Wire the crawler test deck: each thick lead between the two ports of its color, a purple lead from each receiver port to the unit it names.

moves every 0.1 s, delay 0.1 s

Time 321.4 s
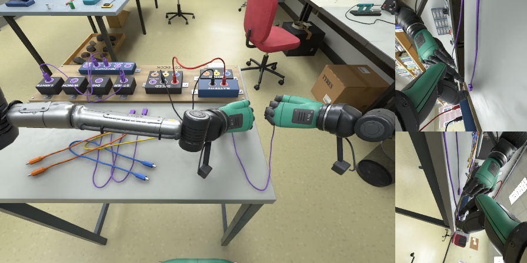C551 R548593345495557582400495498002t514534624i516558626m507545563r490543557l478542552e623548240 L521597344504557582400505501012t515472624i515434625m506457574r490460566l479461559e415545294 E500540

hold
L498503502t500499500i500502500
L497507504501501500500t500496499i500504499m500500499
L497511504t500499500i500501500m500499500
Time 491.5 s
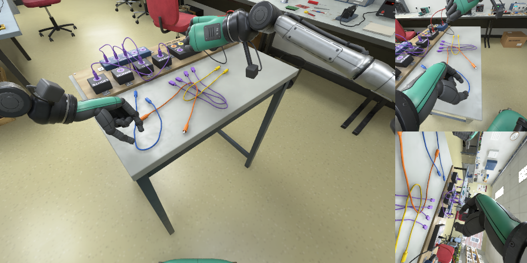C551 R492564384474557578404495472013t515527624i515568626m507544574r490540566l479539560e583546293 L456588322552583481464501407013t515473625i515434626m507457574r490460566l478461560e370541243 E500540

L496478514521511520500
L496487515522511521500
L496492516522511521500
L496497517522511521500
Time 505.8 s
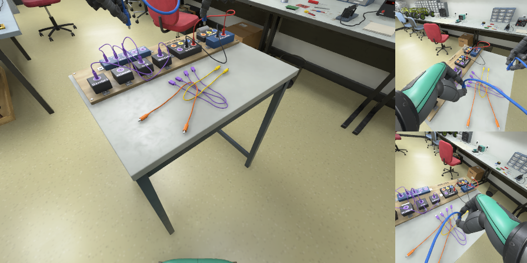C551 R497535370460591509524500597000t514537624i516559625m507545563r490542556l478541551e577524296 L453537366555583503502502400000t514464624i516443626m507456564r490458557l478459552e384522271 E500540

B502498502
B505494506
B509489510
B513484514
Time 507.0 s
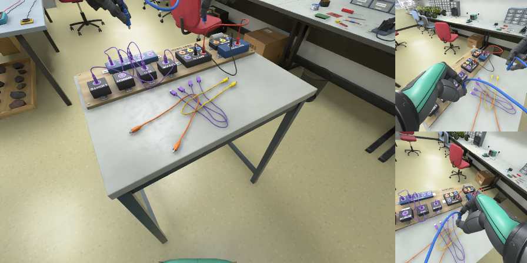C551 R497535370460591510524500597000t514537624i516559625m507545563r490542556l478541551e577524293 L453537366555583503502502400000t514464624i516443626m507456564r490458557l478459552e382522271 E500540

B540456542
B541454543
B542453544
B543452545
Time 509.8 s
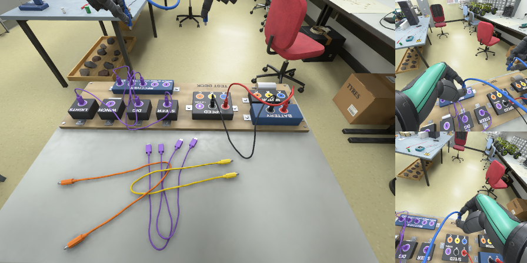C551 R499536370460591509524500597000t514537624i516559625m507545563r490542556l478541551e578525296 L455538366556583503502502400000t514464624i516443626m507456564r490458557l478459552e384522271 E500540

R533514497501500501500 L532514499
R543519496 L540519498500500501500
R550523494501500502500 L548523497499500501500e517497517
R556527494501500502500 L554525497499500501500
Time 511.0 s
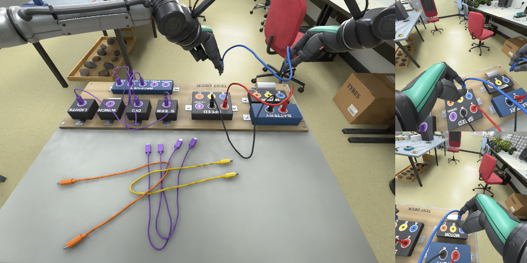C551 R557568366453587515524496597000t514537623i516559625m507545563r490542556l478541551e616540262 L511569364552585499501498400000t515464624i516443626m507455563r490457557l478459552e412524294 E500540

R510532499t502509497i501490497 L509532500t502486495i502514495
R503524500t502507498i501492498 L503524500t502490497i501509497
R500517499t501506498i501494498 L500516500
R500508499m500500501 L499507500t502491497
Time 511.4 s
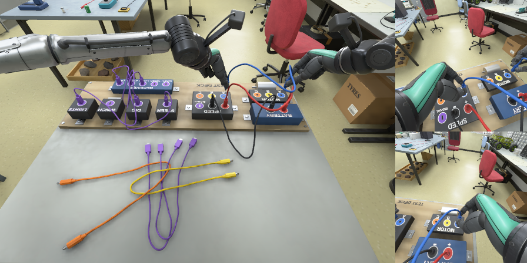C551 R561579365452586515524496597000t514537623i516559626m507545563r490543556l478541551e618542257 L516580364552585500502498400000t514464624i516442626m507455563r490457556l478458551e417530296 E500540

Rt501506498 Li502510497l501501501
R500499500 L500499499
hold
hold
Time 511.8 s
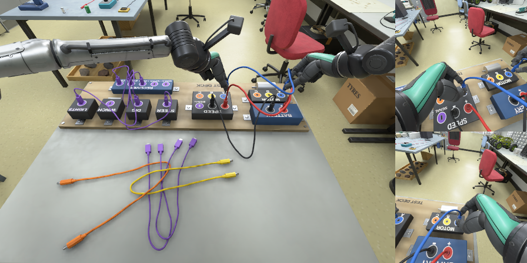C551 R561581365452587515524497597000t514537623i516559625m507545563r490543556l478541551e618543257 L515582363552585500502498400000t514464624i516442627m507455563r490457556l478459551e417531296 E500540

hold
hold
R499499501
hold
hold
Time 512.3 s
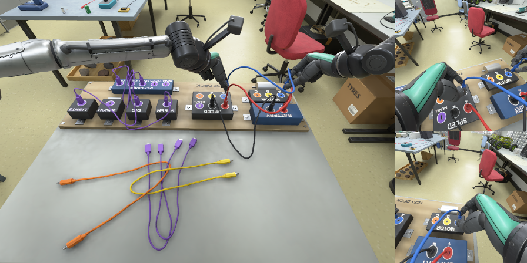C551 R561581365452587515524497597000t514537623i516559625m507545563r490543556l478541551e618543258 L515582363552585500502498400000t514464624i516442627m507456563r490457556l478459552e417531296 E500540

hold
R500502500501500499500 L499502500500500499500
R500505500 L497505500
R500508501500500498500 L496507499501500498500
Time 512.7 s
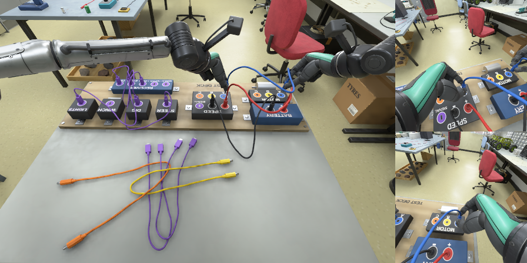C551 R561582366453587516524496597000t514537623i516559625m507545563r490543556l478541551e618543258 L515582364553585500502498400000t514464624i516442627m507456563r490457556l478459552e417531296 E500540

R500508501 L497507499501500498500
R500507501 L498506499
R499505500 L499504500e499499499
R500504499 L500504500
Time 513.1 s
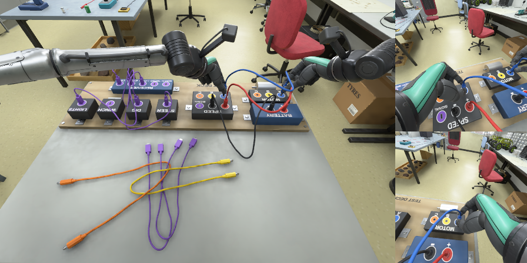C551 R561585366454587515524496597000t514537623i516559625m507545563r490543556l478541551e618544258 L514585363554584500502499400000t514464624i516442627m507456563r490457556l478459552e415533296 E500540

R500504499 L500503500
L500503499
hold
Rt500507498i501492498
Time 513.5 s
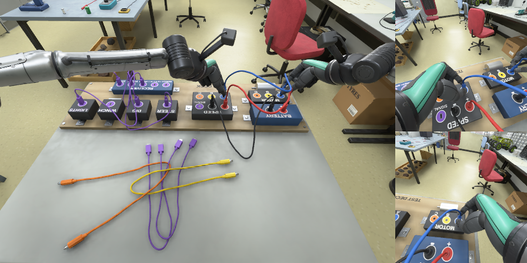C551 R561586366454587515524495597000t514537623i516559625m507545563r490543556l478541551e618544258 L514586364554584501502499400000t515464624i516442627m507456563r490457556l478459552e415534296 E500540

Rt501509497i502490497 Lt502489497i501512496
Rt501511496i502488496m500500499 Lt502487496i501514495
Rt501512496i502488496 Li502514495l500499499
Rt502513495i502486495 Lt503485495i503516495
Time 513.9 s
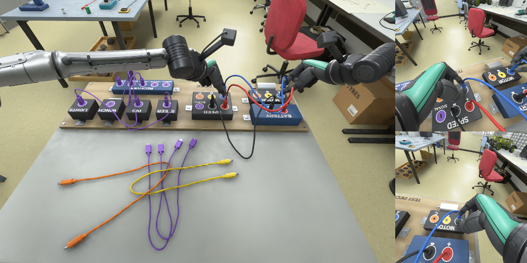C551 R561586366454587515524495597000t514537623i516559625m507545563r490543556l478541551e618544258 L514586363554584501502499400000t515464624i516443626m507456563r490457556l478459552e415534296 E500540

Rt502514495 L500501500t502484494i503517494m500499500
Ri502485494 Lt502482494i503518493
Rt502514495 Lt502482493i503519492
hold
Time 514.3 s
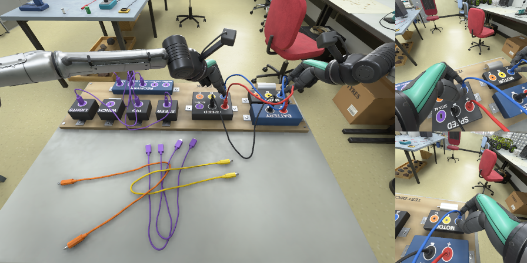C551 R561586366454587515524496597000t514538623i516558625m507545563r490543556l478541551e618544258 L514586363554584501502499400000t515464624i517443626m507455563r490457556l478458551e415534296 E500540

hold
Lt502486496i500515495
Lt502490497i499511496m500500499
Lt503488496i500513495
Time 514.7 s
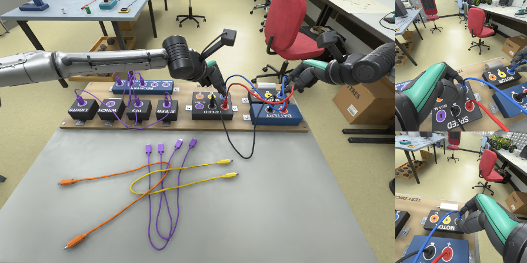C551 R561586366454587515524496597000t514538623i516558625m507545563r490543556l478541551e618544258 L514586363554584500502499400000t515463624i517442627m507455563r490457556l478458551e415534296 E500540

Rt501510497i501490497r499500499 Lt503486495i502515494
Rt502511496i502489496 Lt502488496i501513496
Rt502513495i502487495 Lt502491497i501510497
Rt502515494i502485494 Li501511497m500500501
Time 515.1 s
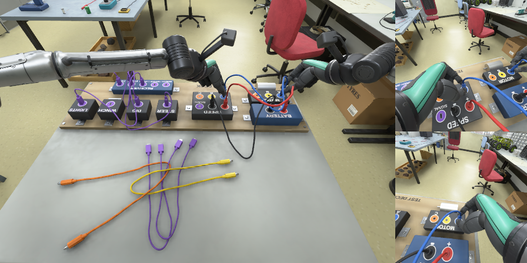C551 R561586366454587515524496597000t514537623i516559625m507545563r489543556l478541551e618544258 L514586363554584500502499400000t515463624i516442626m507455562r490457556l478458551e415534296 E500540

Rt501510497i501490497 Lt501489497i502513496
Rt501508498i501492498 Lt502487496i503515495
Rt502510497i502490497 Lt502484495i503517494
R500502500t502512496i502487496 L501502500t502482494i503519493
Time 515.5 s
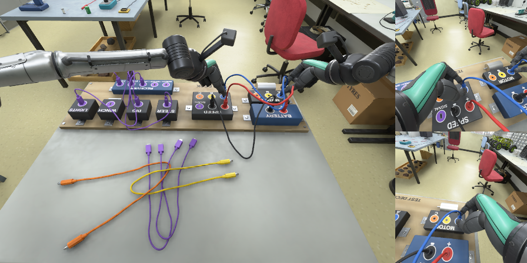C551 R561586366454587515524495597000t514537623i516559625m507545563r489543556l478541551e618544258 L514586363554584501502499400000t515464624i516442627m507455563r490457556l478458551e415534296 E500540

R499503500t502514495i502485495 L501503500t502487495i502514495m500500499
R499504501t502515494i502485494 L501504500t501486495i502515494
R499505501 L501505500t502485495i503517494
L501505500t502483494i503519493
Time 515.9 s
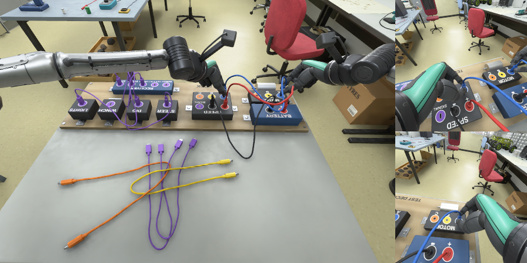C551 R561586366454587516524495597000t514537623i516558625m507545562r489543556l478541551e618544259 L514587364554584501502499400000t515463624i516443626m507455562r490457556l478458551e416534296 E500540

R500506500 L501506500t502482493
hold
hold
hold
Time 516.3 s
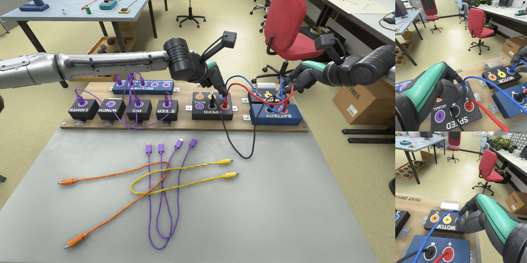C551 R560587367454587516524495597000t514538623i516558625m507545562r489543556l478541551e618545259 L515587364555584501502500400000t516463624i516442627m507455562r490457556l478458551e416534296 E500540

R501505500
R501506500t502515495i503484494
R501507500
hold
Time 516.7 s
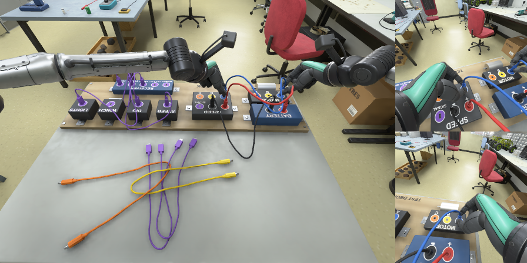C551 R561587367454587516524495597000t514538623i516558625m507545562r489543556l478541551e618545259 L515587364555584501502500400000t516463624i516442627m507455562r490457556l478458551e416534296 E500540

R501508500t501516494
hold
R501508501
Lt501483494i503520492
hold
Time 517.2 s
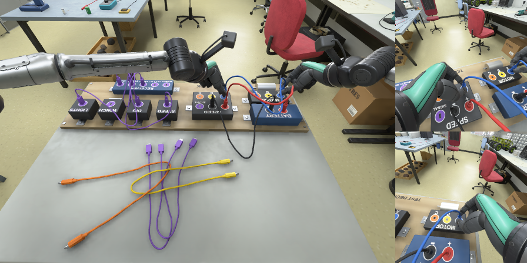C551 R561587367454587516524495597000t515538623i517558625m507545562r489543556l478541551e618545259 L515587364555584501502500400000t516463624i516442627m507455562r490457556l478458551e416534296 E500540

R501508500
hold
Rt501513496i502486495 Lt500485495i502517494
R500506500t500505498i500494498 L501504501t500494498i500507498
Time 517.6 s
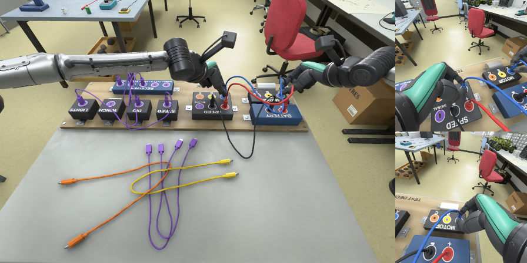C551 R561587367454587516524495597000t515538623i517558625m507545562r489543556l478541551e618545259 L515587364555584501502500400000t516463624i517443626m507455562r490457556l478458551e416534296 E500540

R500504500t500499500i500501500 L501503500t500501500i500499500
R500502501t500499500 L500502500
R500501501t500498500i500501500 L500501500t500502500i500498500
Rt500498500i500502500 Lt500502500i500498500
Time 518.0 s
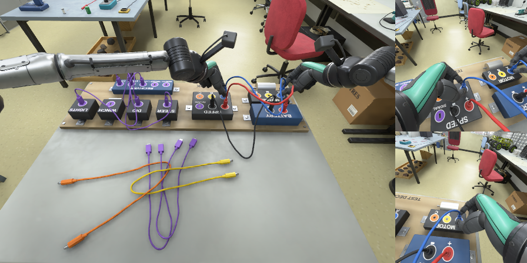C551 R561588366454587515524495597001t515536623i517560625m507545562r489543556l478541551e618545259 L514588363554584501502499400002t515465624i516441627m507455562r490457556l478458551e416534296 E500540

R499498500500500499500 Lt500504500i500495500m500500501
R498496500498500493500t500499500 L502497500501503506500t500506500i499495499m500500502r500500503l500501501
R497493502494501484500t500498500i499501500m500499504r500499504l500499502 L504495500502507514500t500504500i499497499m500502507r500502506l501502505
R496491503492501478500t500497501i499501500m500499506r500499503l501498505 L506492500503509519500t500501500m500502508r500504505l501502507
